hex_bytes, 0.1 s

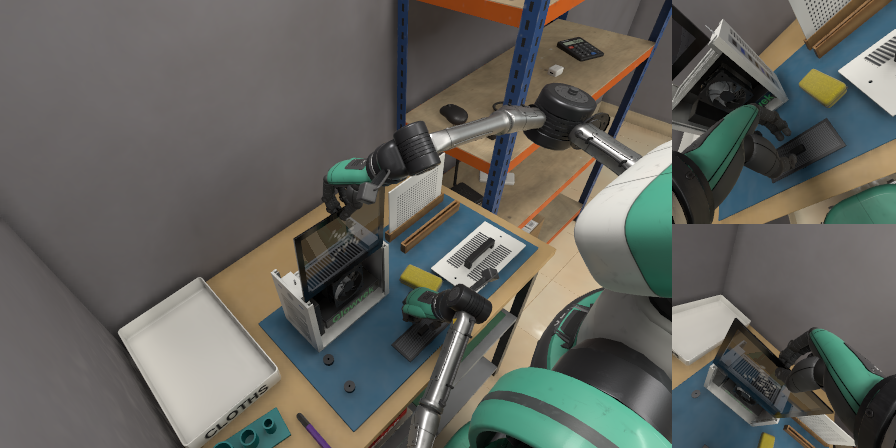R -43 562 564, -16 99 3, -81 -15 57, 0, tips 16 42 123, 21 56 124, 7 53 126, -13 49 121, -27 53 109. L 121 887 523, 0 100 0, 67 0 -74, 29, tips 15 -25 124, 24 -69 125, 6 -69 126, -10 -40 66, -21 -39 60. Base. Camera 957, -7 72 69, 100 10 0

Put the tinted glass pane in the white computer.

7FB7FC8158007FF80FFFF8008008008008008007FE81480E800800800800800800800800800800800800B20800800800800800800800800800800800800800800800800800800
